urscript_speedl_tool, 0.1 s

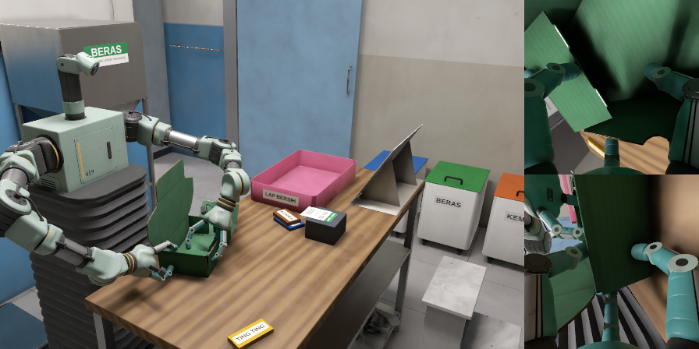R -284 754 1183, 51 35 79, -59 80 2, 57, tips 0 -37 146, 30 18 146, -33 18 147. L -179 769 1235, -41 81 -41, 23 53 82, 90, tips 0 51 147, 43 -25 146, -50 -28 147. Base. Camera 1664, 0 38 93, 100 -1 0

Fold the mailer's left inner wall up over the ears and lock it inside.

speedl(in_tool([-0.005, 0.000, 0.001, 0.02, 0.03, 0.02]), a=5) # right
rq_move(159) # right
set_thumb([0.000, 0.000, 0.000]) # right
set_index([0.000, 0.000, 0.000]) # right
set_middle([0.000, 0.000, 0.000]) # right
speedl(in_tool([0.005, 0.030, -0.014, -0.23, -0.52, -0.27]), a=5) # left
rq_move(127) # left
set_thumb([0.000, -0.016, 0.000]) # left
set_index([-0.013, 0.007, 0.000]) # left
set_middle([0.013, 0.008, 0.000]) # left
set_base([0.000, 0.000, 0.00])
